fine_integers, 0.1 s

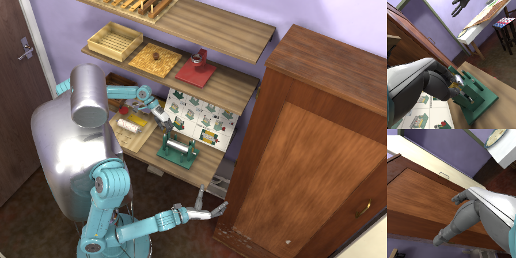R 396 -348 312, 87 48 14, 50 -81 -31, 96, tips 15 -12 123, 21 106 124, 4 106 125. L 421 155 165, 9 -22 -97, -43 87 -24, 14, tips 15 -33 124, 20 -63 125, 4 -62 125. Base. Camera -79 -838 1534, 36 53 -77, 87 -48 8
39550,-34812,31240,-17342,-1632,-18263,9600,1501,-1200,12308,2122,10563,12425,403,10632,12533,42096,15458,16510,-7058,30002,-3708,1377,1531,-3331,12371,2009,-6257,12468,410,-6159,12538,0,0,0

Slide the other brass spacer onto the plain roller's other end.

39546,-34813,31243,-17341,-1632,-18264,9600,1500,-1198,12309,2123,10560,12426,403,10630,12534,42157,15392,15900,-6950,30023,-3709,12,1581,-5427,11573,1985,-4851,11963,485,-5248,12229,-10,14,2
